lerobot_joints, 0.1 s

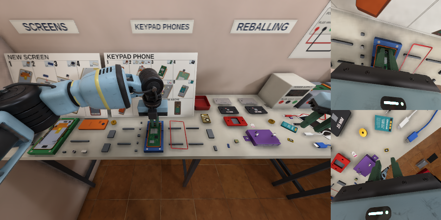R joints 137 81 -99 95 -87 97 -136, 455 -530 953, 1 0 -100, -49 -87 0, 28. L joints 119 18 -90 89 -91 89 -109, 526 47 883, 0 0 -100, 1 -100 0, 9. Torso joints 368. Base. Head 0 44. Camera 210 0 1273, 72 0 -69, 0 -100 0
{"right_j1.pos": 137.1, "right_j2.pos": 80.8, "right_j3.pos": -99.1, "right_j4.pos": 95.0, "right_j5.pos": -86.6, "right_j6.pos": 97.2, "right_j7.pos": -136.5, "right_grip.pos": 25, "left_j1.pos": 119.3, "left_j2.pos": 18.1, "left_j3.pos": -90.5, "left_j4.pos": 88.9, "left_j5.pos": -90.6, "left_j6.pos": 89.4, "left_j7.pos": -108.5, "left_grip.pos": 8, "t1.pos": 367.7, "forward.pos": 0.0, "left.pos": 0.0, "turn_left.pos": 0.0, "pan.pos": -0.1, "tilt.pos": 44.0}

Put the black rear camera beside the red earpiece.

{"right_j1.pos": 137.1, "right_j2.pos": 80.8, "right_j3.pos": -99.0, "right_j4.pos": 95.0, "right_j5.pos": -86.6, "right_j6.pos": 97.2, "right_j7.pos": -136.5, "right_grip.pos": 25, "left_j1.pos": 119.4, "left_j2.pos": 18.1, "left_j3.pos": -90.4, "left_j4.pos": 89.0, "left_j5.pos": -90.5, "left_j6.pos": 89.5, "left_j7.pos": -108.5, "left_grip.pos": 22, "t1.pos": 367.7, "forward.pos": 0.1, "left.pos": 0.0, "turn_left.pos": 0.0, "pan.pos": -0.2, "tilt.pos": 44.0}
